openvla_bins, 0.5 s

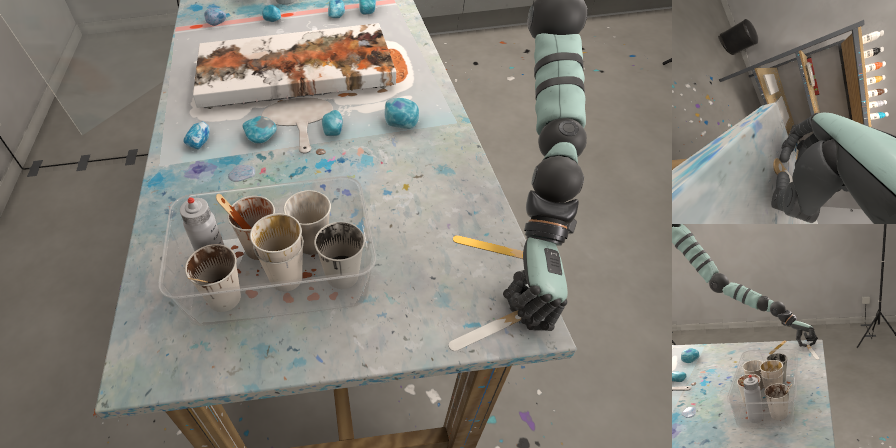R 299 156 846, -48 73 49, 26 65 -72, 4, tips 15 31 108, 22 58 109, 5 43 71, -11 40 63, -27 37 57. Base. Camera 1637, -6 -66 -75

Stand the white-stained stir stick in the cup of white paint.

114 97 102 122 163 126 0 128 125 130 129 131 130 128 128 124 128 128 124 128 128 125 128 128 128
